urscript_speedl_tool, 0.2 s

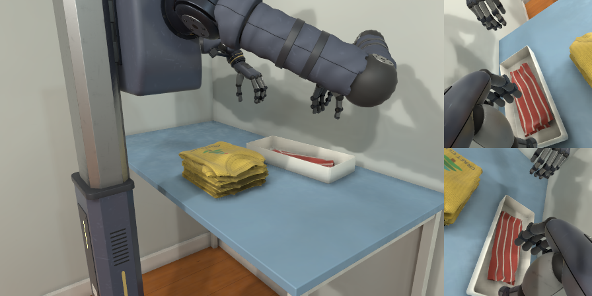R 306 214 1007, -1 100 4, -53 -4 85, 64, tips 15 7 125, 21 86 126, 4 86 125, -13 86 122, -28 88 110. L 93 215 1262, 3 100 -3, -74 4 67, 63, tips 15 -8 124, 21 -86 126, 4 -86 125, -13 -87 122, -28 -89 109. Base. Camera 442, -1 30 95, 100 2 0

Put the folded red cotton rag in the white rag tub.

speedl(in_tool([0.093, -0.054, -0.059, 0.01, -0.01, 0.19]), a=5) # right
rq_move(75) # right
set_thumb([0.000, -0.009, 0.000]) # right
set_index([0.000, 0.008, 0.000]) # right
set_middle([0.000, 0.007, 0.000]) # right
set_ring([0.000, 0.008, 0.000]) # right
set_little([-0.001, 0.006, -0.006]) # right
speedl(in_tool([0.074, 0.077, -0.061, 0.00, -0.02, -0.12]), a=5) # left
rq_move(75) # left
set_thumb([0.001, 0.006, 0.000]) # left
set_index([0.000, -0.008, 0.000]) # left
set_middle([0.000, -0.008, 0.000]) # left
set_ring([0.000, -0.007, 0.000]) # left
set_little([0.000, -0.016, -0.003]) # left
set_base([0.000, 0.000, 0.00])
